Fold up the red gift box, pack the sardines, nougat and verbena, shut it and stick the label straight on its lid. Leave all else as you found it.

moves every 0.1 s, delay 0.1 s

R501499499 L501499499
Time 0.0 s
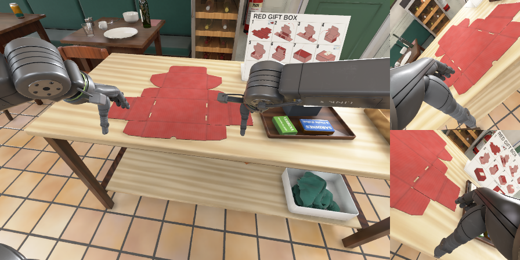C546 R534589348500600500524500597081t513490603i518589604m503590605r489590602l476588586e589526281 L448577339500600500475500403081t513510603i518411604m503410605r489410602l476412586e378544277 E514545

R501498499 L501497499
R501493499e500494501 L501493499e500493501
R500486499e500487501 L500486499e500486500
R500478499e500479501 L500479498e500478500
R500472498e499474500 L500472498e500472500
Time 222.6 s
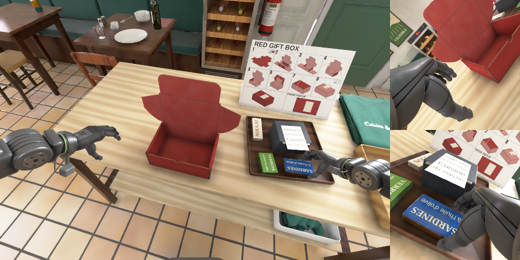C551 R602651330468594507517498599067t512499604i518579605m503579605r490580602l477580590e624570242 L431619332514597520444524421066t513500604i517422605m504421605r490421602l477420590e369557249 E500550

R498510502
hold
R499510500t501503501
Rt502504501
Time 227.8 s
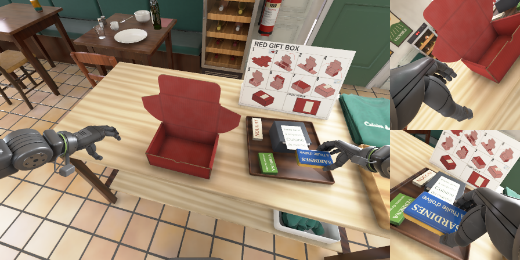C551 R602628324468595507517498598054t512507605i518573605m503574605r490574602l477570592e627544238 L431619332514597520444524421066t513500604i517422605m504421605r490421602l477420590e369557249 E500550

hold
R472498501500501500500
R444496503500503500500
R422494506500504500500t503532493r500496501
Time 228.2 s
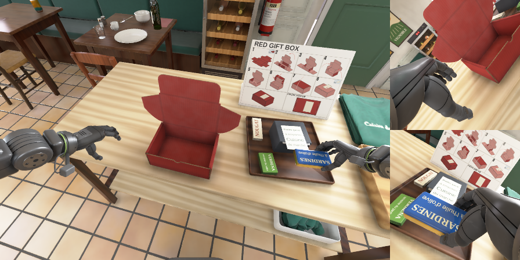C551 R595628324468595506518499598054t512507604i518573605m503574605r490574602l477570592e627547238 L431619332514597520444524421066t513500604i517422605m504421605r490421602l477420590e369557249 E500550

R415492508501505500500
R413492508501504500500
R413492508501504501500e482572533
R413492508501504501500
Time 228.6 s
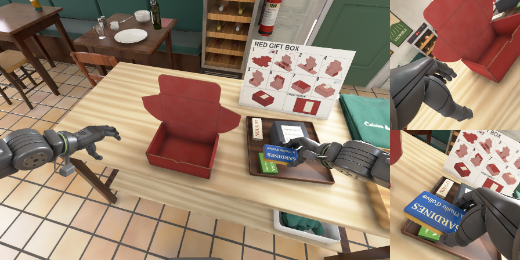C551 R568626327469595508523499597054t513507605i518574605m503574605r490574602l477570592e625567245 L431619332514597520444524421066t513500604i517422605m504421605r490421602l477420590e369557249 E500550

R413494509501503501500
R413495511501503500500
R414497514e438565556
R414500517e437541564
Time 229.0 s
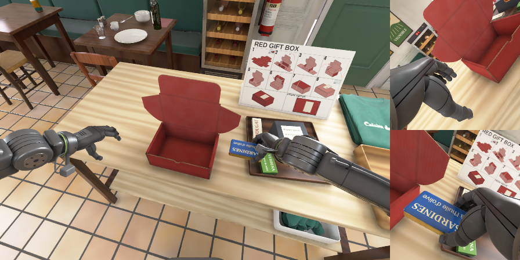C551 R540625332469595510527498596054t513507605i518574605m503574605r490574602l477570592e610592261 L431619332514597520444524421066t513500604i517422605m504421605r490421602l477420590e369557249 E500550

R414501520500501501500e443504577
R416503523e445476584
R418503524t500532493r500497500e441465580
R422505525e435470566
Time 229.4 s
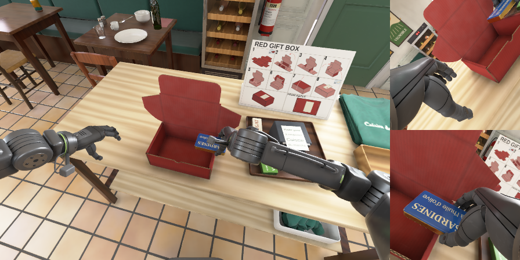C551 R516626338469594510528499596054t513507605i518574605m503574605r490574602l477570592e596594279 L431619331514597520444524421066t513500604i517422605m504421605r490421602l477420590e369557248 E500550

R425507523e431474553
R437515519e439480538
R453525514e449489524
R473538508e467504508
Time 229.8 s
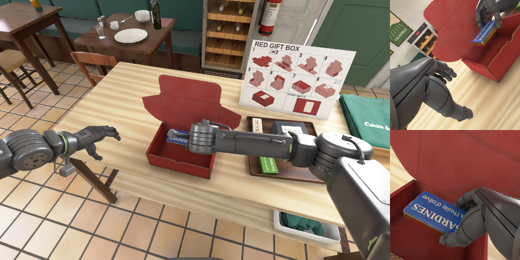C551 R492629346469595511528498596054t512507604i518574605m503574605r490574602l477570592e576585299 L431619331514597520444524421066t513500604i517422605m504421605r490421602l477420590e370557248 E500550

R488548504e479516497
R498551500e487521492
R502550499
R503541498500500500500
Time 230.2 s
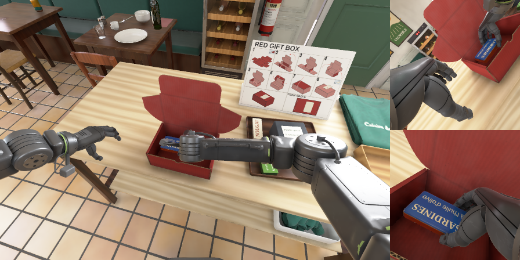C551 R487644348469594511528498596054t512507604i518574605m503574605r490574602l477570592e566587300 L431619331514597520444524421066t513500604i517422605m504421605r490421602l477420590e370557248 E500550

R503533498
R503520498
hold
R502503499
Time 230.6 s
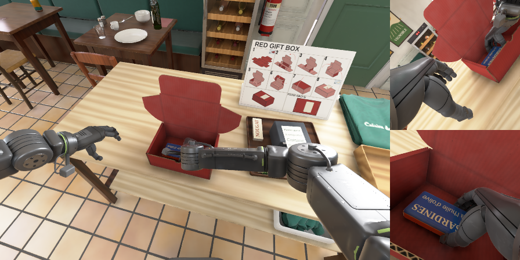C551 R487654348469595511527498596054t512507604i518574605m503574605r490574602l477570592e564593298 L431619331514597520444524421066t513500604i517422605m504421605r490421602l477420590e370557248 E500550

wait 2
R501501499t502531493
Rt501516499i500490500m500495500r500498500
Rt500501500i500500501m500500501r500500501
Rt500499500i500501500m500501500r500501500l500501500
Rt500499500i500502500m500502500r500502500l500502500
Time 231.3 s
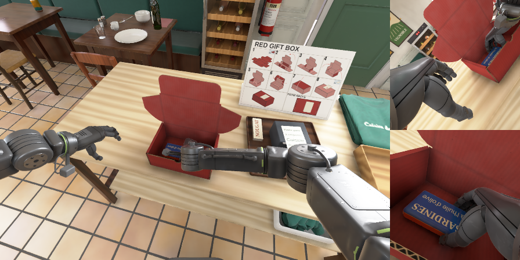C551 R487654348470595511527497596057t512505605i518575606m503575606r490575602l477570592e564593298 L431619331514597520444524421066t513500604i517422605m504421605r490421602l477420590e370557248 E500550

Rt500499500i500502500m500502500r500503500l500503500
Rt500498500i500503500m500503500r500504500l500503500
Rt500492500i500506500m500506500r499510500l500506499
Rt500494500i500503500r499511500
Rt500497500i500501500r499510499
Rr499506499l500503499
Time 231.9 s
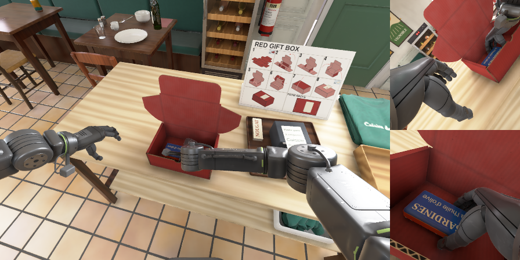C551 R487654348470595511527498596070t512498605i518581606m503581606r490582602l477577591e564593298 L431619331514597520444524421066t513500604i517422605m504421605r490421602l477420590e370557249 E500550

Ri500499500m500502499r499502499
Rt500501500r500496500
R501496499r500493501
R501487499m500502500r500493501
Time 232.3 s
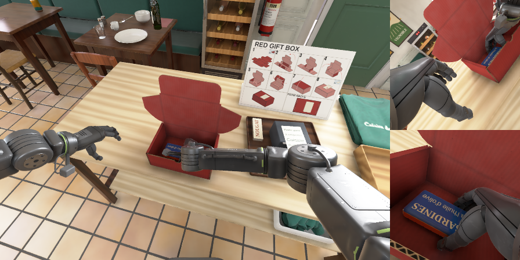C551 R487655348469595511527498596069t512499605i518579606m503582605r490586601l477580590e564593298 L431619331514597520444524421066t513500604i517422605m504421605r490421602l477420590e370557248 E500550

R501472499m500500501r500494501
R501454499m500498501e508479511
R501440500m500496500r500499500e509472514
R500432500e508462518
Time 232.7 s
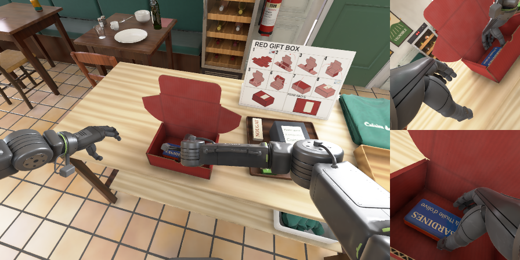C551 R487645348469594511528498596069t512499605i518579606m503582606r490579602l477580590e566590299 L431619331514597520444524421066t513500604i517422605m504421605r490421602l477420590e370557248 E500550

R500442499e506461517
R500462499
hold
hold
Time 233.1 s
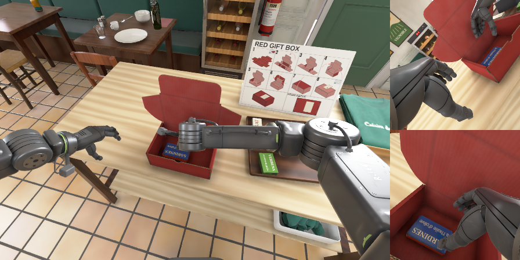C551 R487628348469594511528498596067t512499605i518579606m503579605r490579602l477580590e569579304 L431619331514597520444524421066t513500604i517422605m504421605r490421602l477420590e370557248 E500550

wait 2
R501499499
hold
R502499499
hold
R502499499
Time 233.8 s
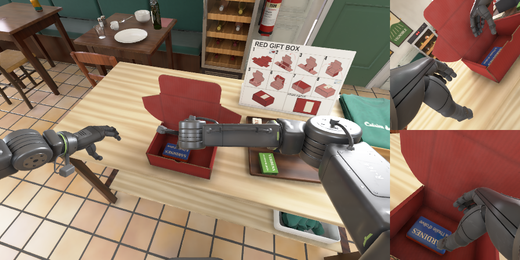C551 R487627348469595511527498596067t512499605i518579606m503579605r490579602l477580590e569578304 L431619331514597520444524421066t513500604i517422605m504421605r490421602l477420590e370557248 E500550

hold
hold
R518497494502487497500t500505500i500496500m500495500r500496500l500496502
R535496489504475493500
R550494484505464490500i500496500m500495500r500495500e564475483
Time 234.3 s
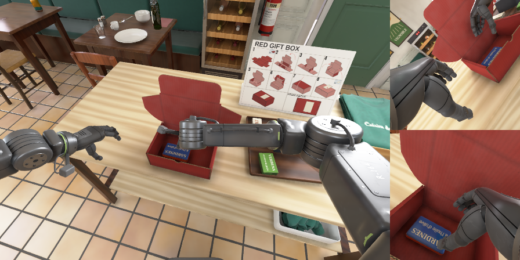C551 R488627347470595510525498597066t512500605i518579606m503579605r490579602l477580590e570577304 L431619331514597520444524421066t513500604i517422605m504421605r490421602l477420590e370557248 E500550

R555494481506461490500t500504500i500496500m500496500r500496500l500497501e566470478
R556493481506459490500t500501500i500500499m500500501
R555494481506459489500t500510500i500496500m500497500r500498500
R554493481506459489500t500501500i500499500m500498500
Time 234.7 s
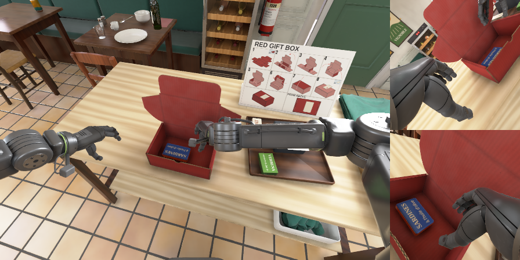C551 R507626341479598505478490597056t513505605i518574605m503574606r490573602l477575592e595566295 L431619331514597520444524421066t513500604i517422605m504421605r490421602l477420590e369557248 E500550

R554493481505459489500t500509499i500494500m500497499
R555493481505459489500t500497500i500499500m500499500e538453470
R555493481505459489500e530452471 Le500500501
R555493483506460489500m500501500e524457472
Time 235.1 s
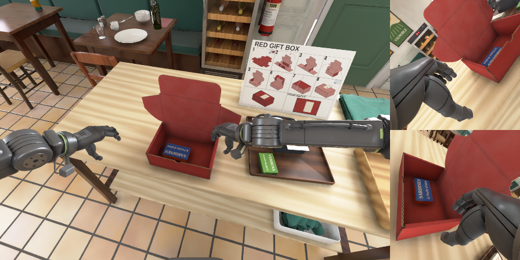C551 R522624336489599504441490580046t513512604i518570605m503571605r490572602l477574592e606557287 L431619331514597520444524421066t513500604i517422605m504421605r490421602l477420590e369557248 E500550

R554494487506461490500e524478469
R552495496506465491500e521496471
R548498507507469492500
R544501522507475493500
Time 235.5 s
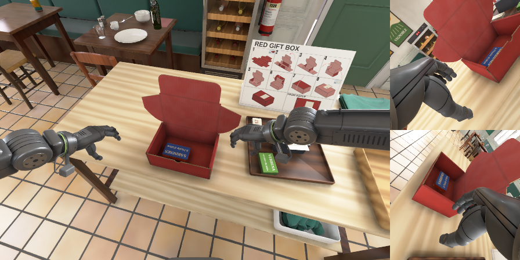C551 R542623332500600508410496543052t512507605i518571605m503572605r490572602l477574592e616549275 L431619331514597520444524421066t513500604i517422605m504421605r490421602l477420590e369557249 E500550

R540504537508481494500
R537507554509487495500
R534509565510492496500
R533510572511495497500e477519529
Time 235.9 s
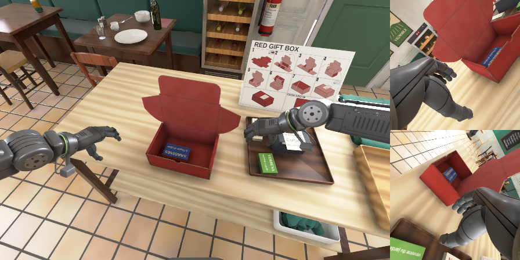C551 R555625345503598517403499523052t513507605i518571605m503572605r490572602l477574592e614554278 L431620331514597520444524421066t513500604i517422605m504421605r490421602l477420590e369557249 E500550

R532511575511497497500e470522534
R532511576511497497500e462524538
R530511572511497497500
R522508552
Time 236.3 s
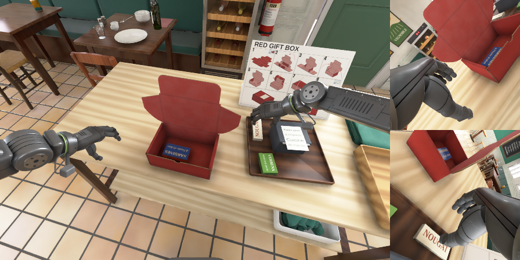C551 R564628366504596526402499519052t513507605i518571605m503572605r490572602l477574592e606559286 L431619331514597520444524421066t513500604i517422605m504421605r490421602l477420590e369557248 E500550

hold
hold
R501499501502501499500
hold
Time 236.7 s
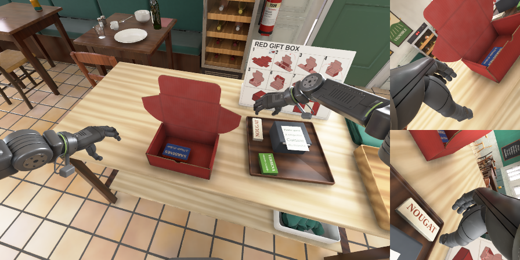C551 R570630379505594533401500517052t513507605i518571605m503572605r490572602l477574592e598565293 L431619331514597520444524421066t513500604i517422605m504421605r490421602l477420590e369557248 E500550

hold
hold
R501516499
R501532499
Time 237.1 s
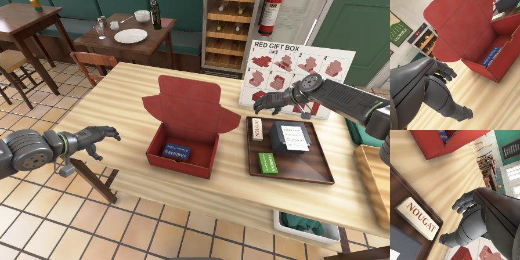C551 R570630379506594533402500518052t513507605i518571605m503572605r490572602l477574592e598565293 L431619331514597520444524421066t513500604i517422605m504421605r490421602l477420590e369557248 E500550

R501545499
R501548499
R501543499
R501536498
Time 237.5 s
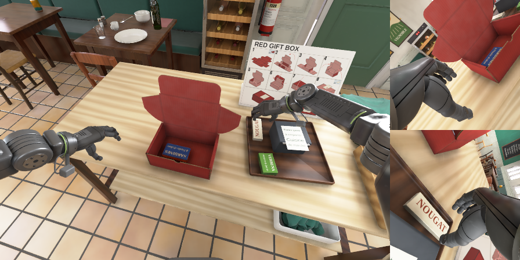C551 R570641380505594533402500517052t513507605i518571605m503572605r490572602l477574592e593572295 L431619331514597520444524421066t513500604i517422605m504421605r490421602l477420590e369557248 E500550

R501529498
R501524498
R501516498
hold
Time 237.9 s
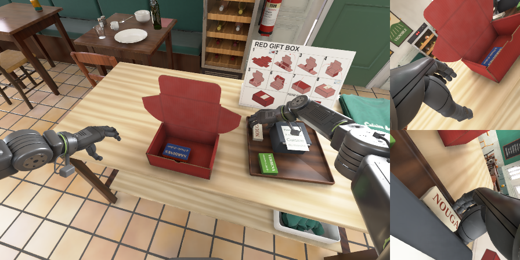C551 R571652380506594533402500517052t512507605i518572605m503572605r490572602l477574592e585580297 L431619331514597520444524421066t513500604i517422605m504421605r490421602l477420590e369557248 E500550

hold
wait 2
Rt500502499i500497500m500497500r500497500l500498500
Rt500504500i500495500m500495500r500495500l500496500
Rt500505500r500495500l500496500
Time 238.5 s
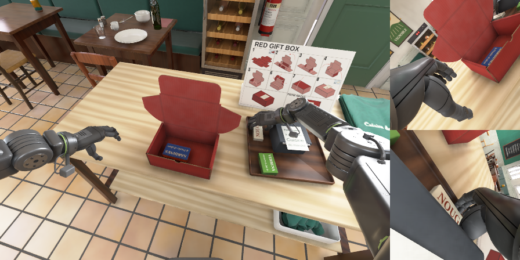C551 R571654380506594533402500517051t512508605i517571605m503572605r490572602l477574592e583581297 L431619331514597520444524421066t513500604i517422605m504421605r490421602l477420590e369557248 E500550

Rt500505500i500495500m500495500r500495500l499496500
Rt500504500i500495500m500495500r500495500l499496500
Rt500504500m500495500r500495500l500496500
Rt500504500i501495500m500495500r500495500l500496500
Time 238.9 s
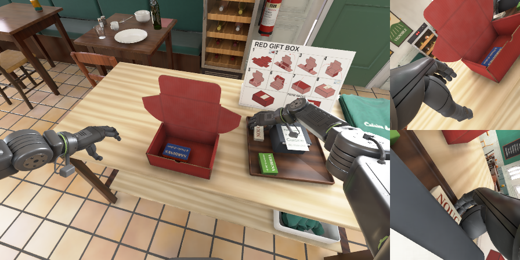C551 R571654380505594533402499517041t512514604i517569605m503565605r490565602l477567592e583581297 L431619331514597520444524421066t513500604i517422605m504421605r490421602l477420590e369557248 E500550

Rt500499500m500501500r500495500l500496500
Ri501495500m500501500r500499500l500496500
Rl500496500
Ri500495500l500496500
Ri500495500l500496500
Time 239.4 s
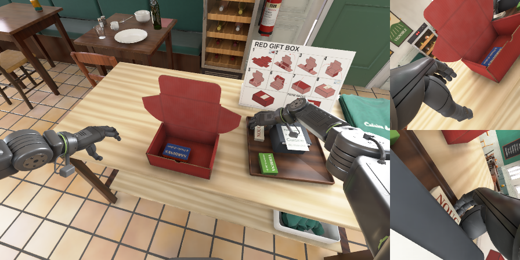C551 R571654380505594534402499518041t512513605i518567605m503565605r489562603l477562592e583581297 L431619331514597520444524421066t513500604i517422605m504421605r490421602l477420590e370557248 E500550

Ri500495500l500495500
Ri500495500l500495500
Ri500495500l500495500
Ri500494500l500494500
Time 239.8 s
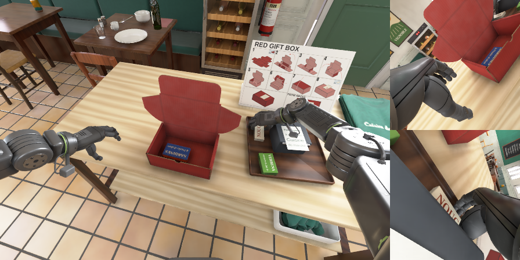C551 R571654380505594534402499518040t512513605i517565606m503565605r489562602l477556592e583581297 L431619331514597520444524421066t513500604i517422605m504421605r490421602l477420590e370557248 E500550

Rl500494500
Rt500504500i501497500m500499500r500499500l500505500
Rt501511498i500494498m500497499r500498499l500509500
Rt501518497i500490498m500495499r500497499
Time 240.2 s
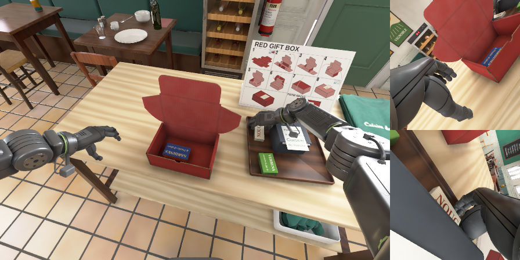C551 R571654380505594534402499517039t512513605i517564606m503565605r489562602l477551592e583581297 L431619331514597520444524421066t513500604i517422605m504421605r490421602l477420590e370557248 E500550

R501499499t501519496i500488498
R501489499i500487498m500495499l500500499
R501477499m500494499l500499500e520482497
R500460499t501515497i500489498m500495499e530471495
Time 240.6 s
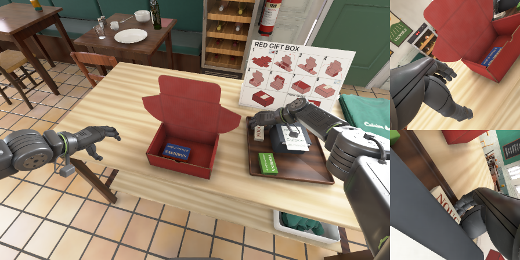C551 R571654380506594533402500517035t513516604i517564606m503564605r489561602l477560592e584581297 L431619331514597520444524421066t513500604i517422605m504421605r490421602l477420590e369557248 E500550

R500448498t501512498i500490498m500496499e532465494
R500442497t501514497i500489498e529463493
R500442498t501516497m500495499e522466495
R500457498t501518496i500488498
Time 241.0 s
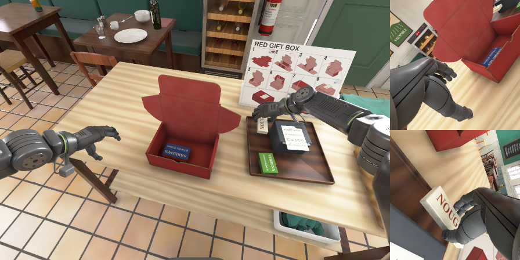C551 R571639380506594534402500518035t513515604i518563606m503564605r489560601l477559592e594570295 L431619331514597520444524421066t513500604i517422605m504421605r490421602l477420590e369557248 E500550

hold
hold
hold
hold
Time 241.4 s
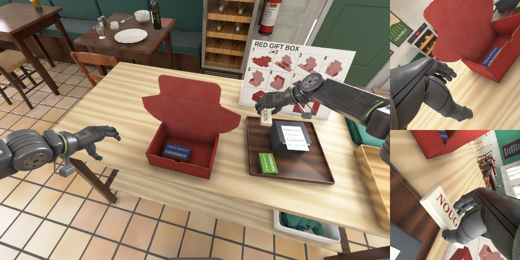C551 R571629380506594533402500518035t513516604i518563606m503563605r489560601l477559592e598564293 L431619331514597520444524421066t513500604i517422605m504421605r490421602l477420590e369557248 E500550

hold
hold
R499498498
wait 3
R489495474497501501500
R479492448494502501500
